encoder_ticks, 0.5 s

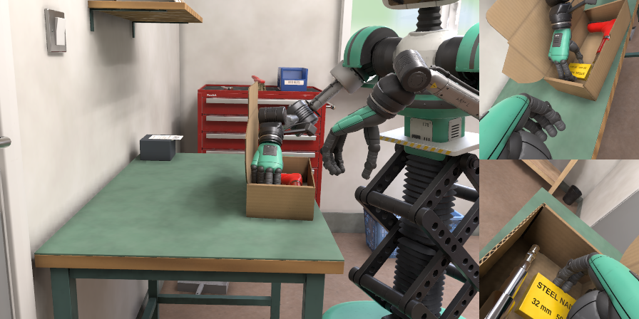R joints 46 25 -48 92 50 -63 -12, 539 -16 804, 5 0 -100, 57 82 3, 50, tips 15 13 124, 23 78 125, 6 78 125, -10 43 56, -22 42 51. L joints 48 46 -22 93 83 -90 -44, 523 243 936, 0 1 -100, -34 94 1, 40, tips 15 -19 124, 21 -74 125, 5 -74 125, -12 -75 122, -28 -77 109. Torso joints 235. Base. Camera 1143 896 1152, -48 -85 -22, -87 48 2
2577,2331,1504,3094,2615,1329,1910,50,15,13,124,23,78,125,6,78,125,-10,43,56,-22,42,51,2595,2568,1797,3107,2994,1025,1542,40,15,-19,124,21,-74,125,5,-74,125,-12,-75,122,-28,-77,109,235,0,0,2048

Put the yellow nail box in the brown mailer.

2576,2330,1504,3091,2618,1328,1910,52,15,12,124,23,80,125,6,80,125,-11,42,56,-21,41,51,2595,2568,1797,3107,2994,1025,1542,40,16,-18,124,21,-73,125,5,-73,125,-12,-74,122,-28,-77,109,235,0,0,2048
